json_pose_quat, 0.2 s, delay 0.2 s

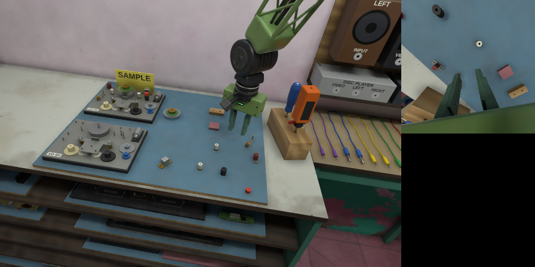R 789 -66 69, 1 0 -100, 94 35 1, 30. Base. Camera 386 444 556, 58 -52 -62, -62 -78 8
{"arm": {"position": [0.789, -0.066, 0.069], "rotation": [0.003, 0.569, 0.822, 0.004], "gripper": 0.030}, "base": [0.000, 0.000, 0.000]}

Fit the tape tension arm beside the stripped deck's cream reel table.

{"arm": {"position": [0.764, -0.097, 0.039], "rotation": [0.000, 0.590, 0.808, 0.000]}}
